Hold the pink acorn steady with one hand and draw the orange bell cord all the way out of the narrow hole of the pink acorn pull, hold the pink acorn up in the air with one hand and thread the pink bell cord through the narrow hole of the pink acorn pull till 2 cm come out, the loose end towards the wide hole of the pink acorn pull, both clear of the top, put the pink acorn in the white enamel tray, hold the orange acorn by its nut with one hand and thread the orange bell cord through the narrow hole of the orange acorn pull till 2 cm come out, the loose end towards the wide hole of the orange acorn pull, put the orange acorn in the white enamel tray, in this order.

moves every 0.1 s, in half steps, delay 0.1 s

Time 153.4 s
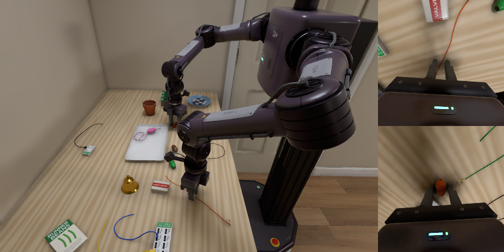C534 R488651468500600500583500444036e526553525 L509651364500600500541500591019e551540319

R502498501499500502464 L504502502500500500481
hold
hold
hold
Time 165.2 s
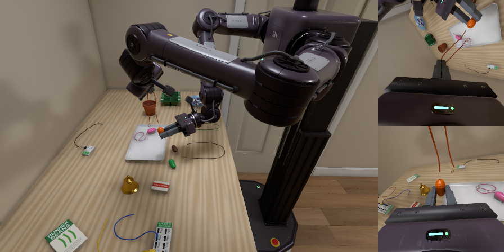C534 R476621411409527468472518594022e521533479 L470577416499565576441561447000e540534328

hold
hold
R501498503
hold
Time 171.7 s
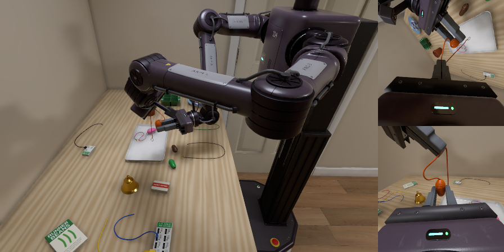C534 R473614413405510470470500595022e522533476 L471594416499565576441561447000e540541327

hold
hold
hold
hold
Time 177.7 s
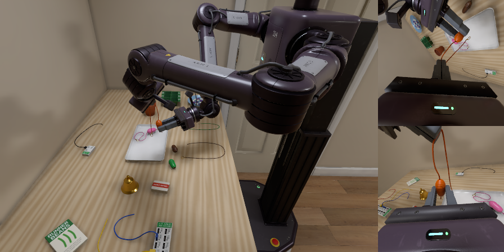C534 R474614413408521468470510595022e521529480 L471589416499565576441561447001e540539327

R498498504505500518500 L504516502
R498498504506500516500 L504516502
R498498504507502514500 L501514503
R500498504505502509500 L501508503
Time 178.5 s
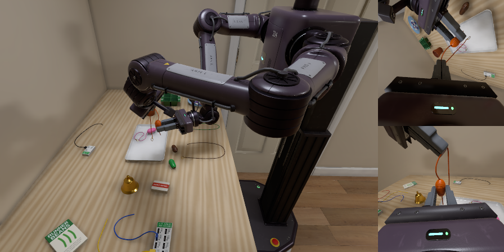C534 R473614413405510470469500595022e522532476 L471594416499565576441561447001e540540328

hold
hold
hold
hold
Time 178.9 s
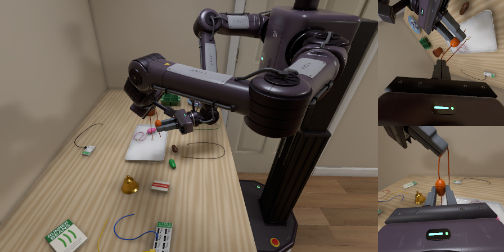C534 R473614413405510470470500595022e522532476 L471594416499565576441561447001e540540328

hold
hold
hold
hold
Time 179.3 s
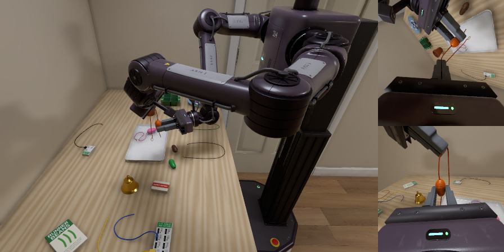C534 R473614413405510470470500595022e522532476 L471594416499565576441561447001e540540328

R502498505503500499500 L500498504
R501500512505500494500 L497498505501496498500
R498500519509500486500 L491500509502492496500
R495500524513498482500 L488502512500490496500
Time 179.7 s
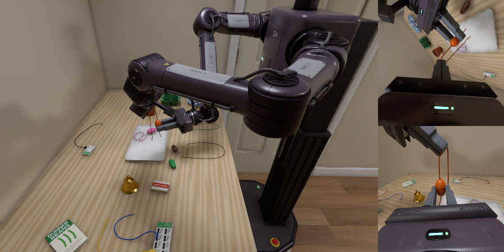C534 R473614415406514470469499595022e522531477 L470594417498565576443562446001e539541328

R493502530517498477500e497462534 L485504513501490494500
R494504532519498474500e497464545 L484506515503488493500
R494506532520496472500e499462544 L482508514503486493500
R495506531518496471500e500468542 L483510512503486493500
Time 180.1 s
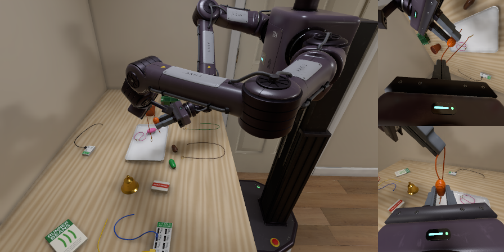C534 R471616422412538472466491594022e521522487 L465596420494564577452566442001e537543330

R495508529517496473500e500480547 L486514511505486494500
R495510529519494474500e500492553 L489518510505486494500
R495512529518494471500e500500553 L489522508503486493500
R496514527518494471500e499508546 L489524508503486493500
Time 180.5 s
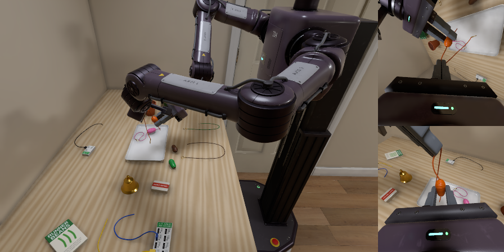C534 R469618427421556475461486591022e521519495 L462599421490562578461570440001e537545331

R497518525517494473500e498514537 L491528509506488492500
R497520525515492472500 L492530507506488492500
R498522523516492470500 L495534506504486491500
R499522522518492471500 L497536507505486494500
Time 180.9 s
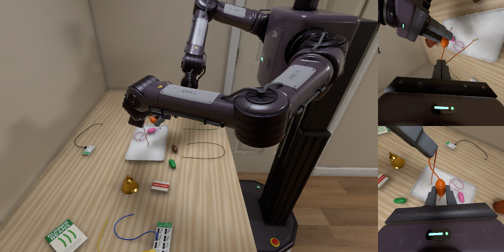C534 R468623433439577480452484586022e521520504 L459607423486559579473575439001e537551332

R500526520515492472500e495518496 L497540505505486494500
R498530519515492472500e494532499 L497544505506488492500
R500534520514492471500 L499546506506488492500e498522510
R500536518514490471500 L501548507505488494500
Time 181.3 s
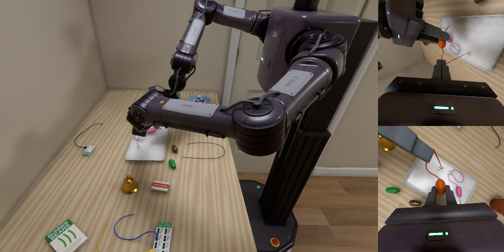C534 R467629436456589486444485582022e521523504 L459615424482557580482578440001e537555333

R502538514514490471500 L504550506506488492500
R501540512514490471500 L505552504506486492500
R501544512514490471500 L505554504505488494500
R500542509510492474500e498550448 L504554502505488494500
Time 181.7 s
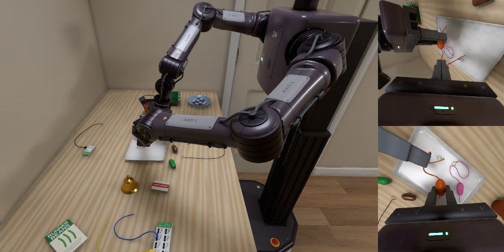C534 R467638439478597493436491576022e519528497 L459627425478555581493582443001e538561334

R501540507508492477500e501560450 L505550503505490494500
R504538506508492479500e508562446 L505546503505492494500
R505530504505494485500e509552451 L505536503504494495500
R503520504504498491500e511540459 L504524502
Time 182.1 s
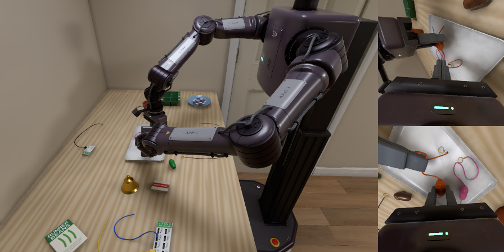C534 R467648440497600499430499571022e520542484 L459639425475552581502584446001e540568337

R503510504e506528472 L504512502500498500500
R505506503501498498514e506522483 L504508502500498500515
R505502504
R503500504500500500500
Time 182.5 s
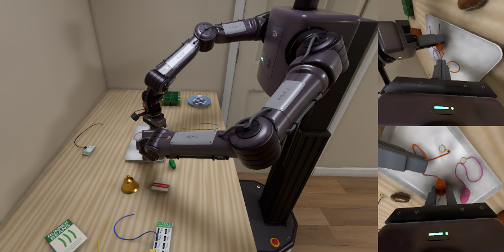C534 R467650440500600500429500570022e521545481 L459641425474552581502585447001e540570338

hold
R504498502
hold
hold
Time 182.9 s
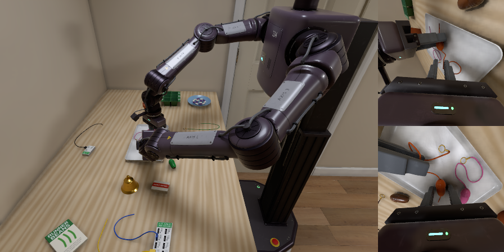C534 R467650440500600501429500571036e521545481 L459641425474552581502585447016e540569338

hold
hold
hold
R505498504
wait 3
R504490502 L504498497496500498500
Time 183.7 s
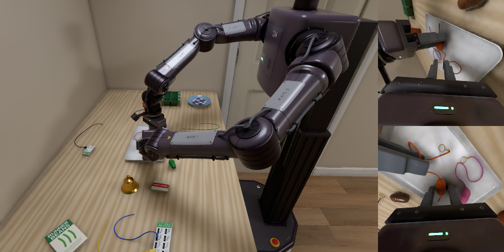C534 R467650440500600500429500571036e521545481 L459641425474552581502585447016e540569338

R505482503 L505498494491500496500
R506470507e499494513 L507498486485500495500
R508462511500500500534 L510496478478500494500
R513454524 L516490470473500492500
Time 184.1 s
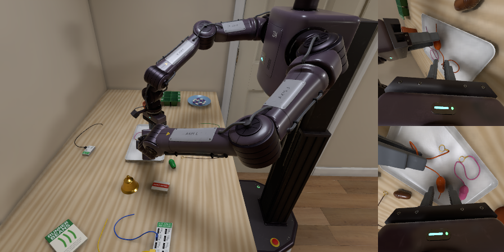C534 R467645441499600500429499571036e520543484 L460641422476560577505580440016e539567337

R520448533 L521482464473500492540
R528450548 L529472456481500493540
R535454563 L539460450486500496540e521462464
R539456571 L547450442492500498540e537460453
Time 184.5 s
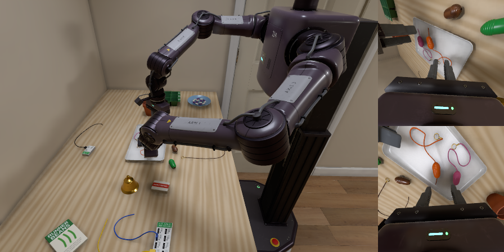C534 R472635449499600501429499571057e519535496 L465637413479573566509568427016e540561332

R542456575 L550444440498502499540e547460451
R543458578 L549448443501502498540e551468458
R541460577 L542454453500500500530
R538464571 L530468470
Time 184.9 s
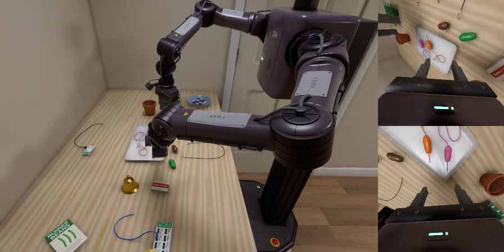C534 R480626465499600501429499571070e522527517 L475626400480574564509566426056e551552321

R532468559 L517480482
R523478541 L510490493
R514486526
R507492512 L502498501
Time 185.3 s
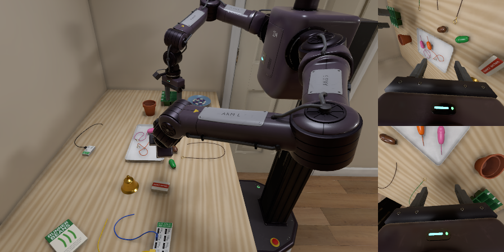C534 R486620476499600500429499571070e528522530 L479622397479574564509566426070e557549317

hold
hold
hold
hold
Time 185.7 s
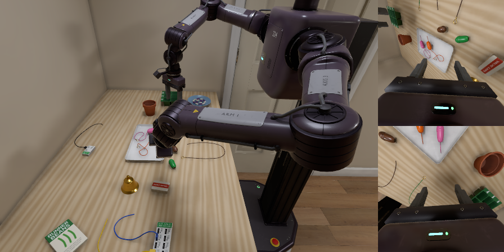C534 R487619477500600501429499571070e529522531 L478622397480574564509566426070e557549317

hold
hold
R502500501
hold
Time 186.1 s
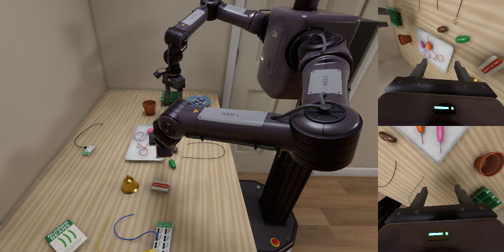C534 R487619477500600501429499571070e529522531 L478622397480574564509566426070e557549317

hold
hold
hold
hold
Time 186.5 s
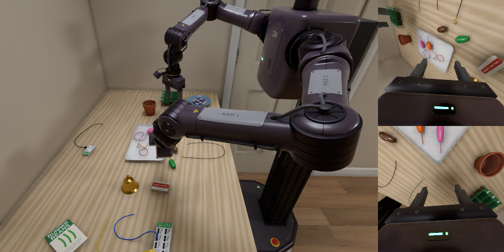C534 R486619477500600501429499571070e529522531 L478622397480574564509566426070e557549317

done
